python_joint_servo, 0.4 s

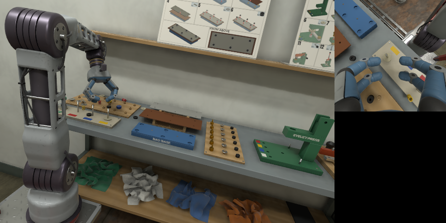R joints -12 -7 110 -20 104 -126, 556 -30 71, -36 -41 -84, -74 67 0, 35, tips 18 -26 131, 18 26 130, -18 26 130, -18 -25 131. Torso joints 52. Base. Camera -172 -417 379, 92 14 -36, 21 -97 15
arm.servo_j([-0.201, -0.123, 1.924, -0.342, 1.808, -2.207])
arm.gripper.move(0.035)
arm.move_thumb(0.018, -0.026, 0.131)
arm.move_index(0.018, 0.026, 0.130)
arm.move_middle(-0.018, 0.026, 0.130)
arm.move_ring(-0.018, -0.025, 0.131)
torso.move(0.052)
base.move(0.000, 0.000, 0.000)

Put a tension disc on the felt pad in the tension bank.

arm.servo_j([-0.333, -0.009, 1.807, -0.151, 1.715, -1.967])
arm.move_index(0.018, 0.025, 0.130)
